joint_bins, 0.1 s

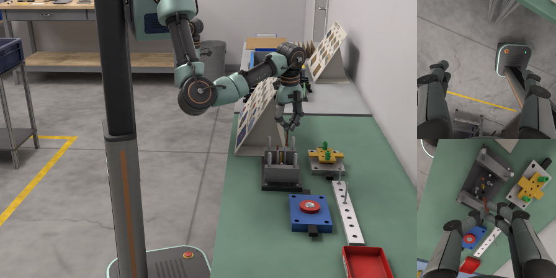R joints -2 33 115 38 -105 -1, 407 -338 194, 6 7 -100, 96 27 7, 0, tips 0 -7 145, 12 8 147, -12 4 146. L joints -43 72 130 49 -68 131, 254 370 155, 0 0 -100, 0 -100 0, 126, tips 0 75 145, 12 -74 147, -12 -74 147. Torso joints 919. Base. Camera -177 -1666 783, 21 89 -40, 97 -24 -2

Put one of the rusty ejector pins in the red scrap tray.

128 130 128 129 128 128 0 128 128 128 128 128 128 128 128 128 128 128 128 128 128 128 255 128 128 128 128 128 128 128 128 128 128 128 128 128
